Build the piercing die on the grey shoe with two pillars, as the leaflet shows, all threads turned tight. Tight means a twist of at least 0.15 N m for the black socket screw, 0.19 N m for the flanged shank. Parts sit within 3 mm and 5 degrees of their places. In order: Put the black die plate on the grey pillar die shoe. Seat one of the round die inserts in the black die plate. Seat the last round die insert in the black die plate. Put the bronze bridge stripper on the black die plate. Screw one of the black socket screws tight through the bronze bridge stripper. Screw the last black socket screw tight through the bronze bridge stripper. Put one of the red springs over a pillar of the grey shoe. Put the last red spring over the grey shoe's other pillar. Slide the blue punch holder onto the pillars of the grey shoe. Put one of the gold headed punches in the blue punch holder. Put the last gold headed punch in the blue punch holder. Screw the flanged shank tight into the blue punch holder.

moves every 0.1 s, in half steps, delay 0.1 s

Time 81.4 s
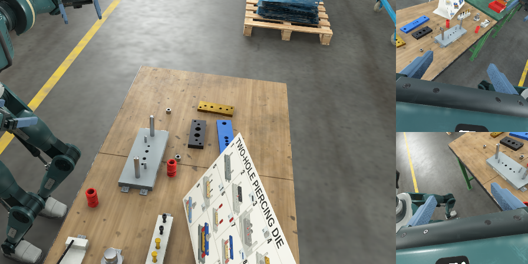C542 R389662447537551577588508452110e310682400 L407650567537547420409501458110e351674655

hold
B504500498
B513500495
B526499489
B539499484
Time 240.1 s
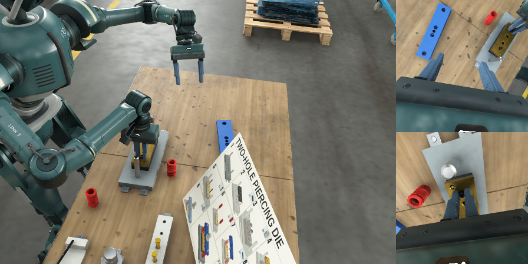C542 R468717462501600500402500519012e419676407 L506681518513584447403499476072e463658609

hold
hold
R498500501500500500510
R498500501500500500509
hold
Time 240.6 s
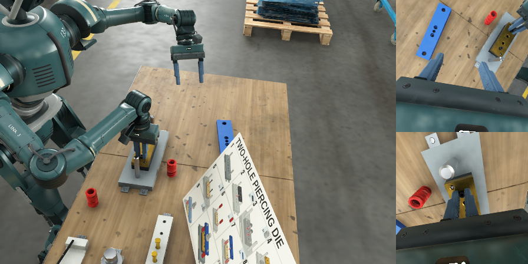C542 R468717462501600500402501520012e418676407 L506681518513584447403499476072e463658609

hold
hold
hold
R500500500500476500500
R500500500500434500500
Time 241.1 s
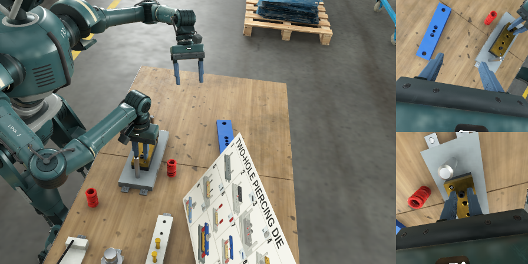C542 R468717462501600500402500518021e418676407 L506681518513584447403499476072e463658609

R502500499500406500500
R502500499500398500500
R500500500500396500500
R498500501500396500500
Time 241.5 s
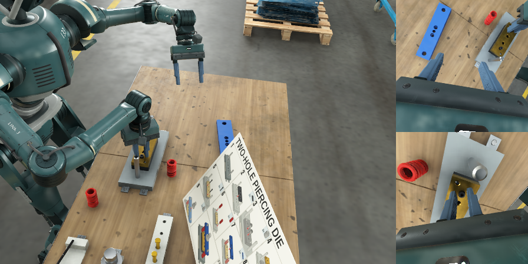C542 R468717462500600500413500450021e419673406 L506681518513584447403499476072e463658609

R500500500500396500500
R500500500500396500500
R500500500500420500500
R500500500500462500500
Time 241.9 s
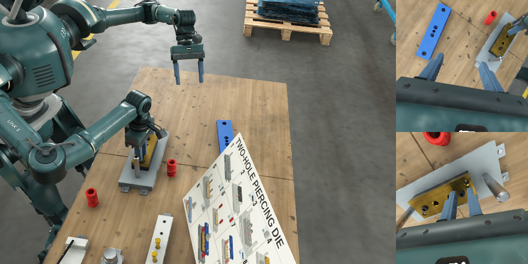C542 R468717462500600500473500404021e420669405 L506681518513584447403499476072e463658609

R500500500500492500500
hold
hold
R500500500500500500479
hold
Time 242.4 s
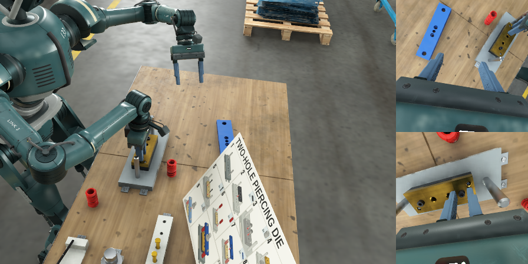C542 R468717462500600500482500402021e420669405 L506681518513584447403499476072e463658609

hold
hold
hold
hold
R500500500500510500500
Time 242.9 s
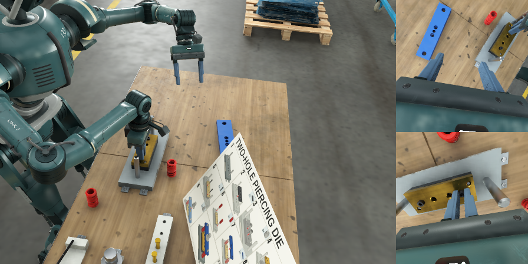C542 R468717462500600500482500402010e420669405 L506681518513584447403499476072e463658609

R500500500500526500500
R500500500500538500500
R500500500500542500500
R500500500500542500500
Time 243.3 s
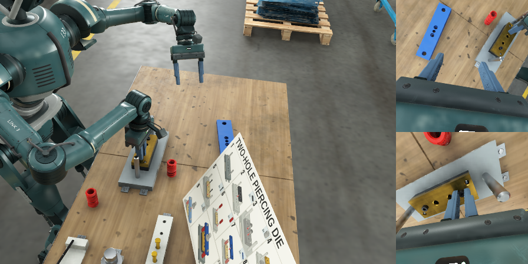C542 R468717462500600500462500407011e420669405 L506681518513584447403499476072e463658609

R501500497500544500500
R501500497500544500500
R499500498500544500500
R499500498498544501500
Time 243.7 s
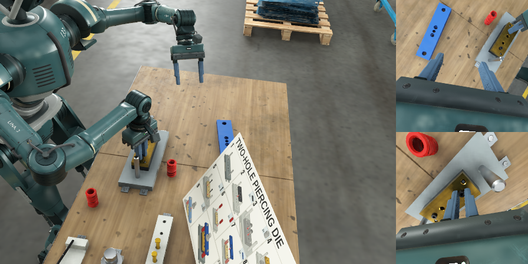C542 R468717462500600501435501424012e419671405 L506681518513584447403499476072e463658609

R499500498498542501500
R499500498500532500500
R499500498500514500500
hold
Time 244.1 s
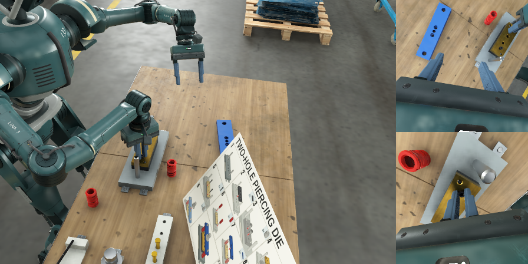C542 R468717462501600501417501444012e419672406 L506681518513584447403499476072e463658609

hold
R499500498498518501500
R499500498498536501500
R499500498500542500500
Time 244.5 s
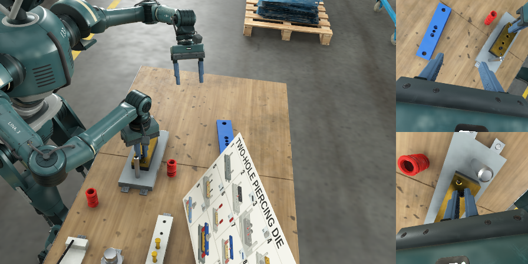C542 R469717462500600500412500453011e419672406 L506681518513584447403499476072e463658609

R499500498500540500500
R498500501500540500500
R498500501500542500500
R498500501500542500500
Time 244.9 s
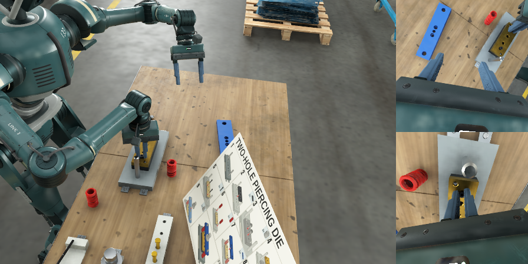C542 R469717462501600500402501482011e419674406 L506681518513584447403499476072e463658609

R498500501501542502500
R500500500501544502500
R499500498498542501500
R499500498498526501500
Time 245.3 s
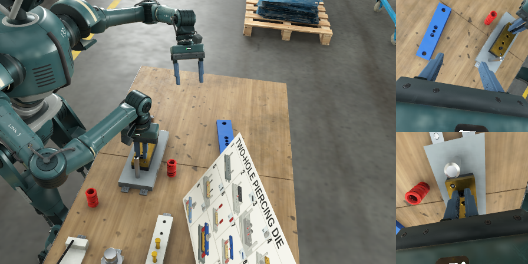C542 R469717462500600501401500514012e419675407 L506681518513584447403499476072e463658609

R498500501
hold
hold
R498500501500500500510
R498500501500500500509
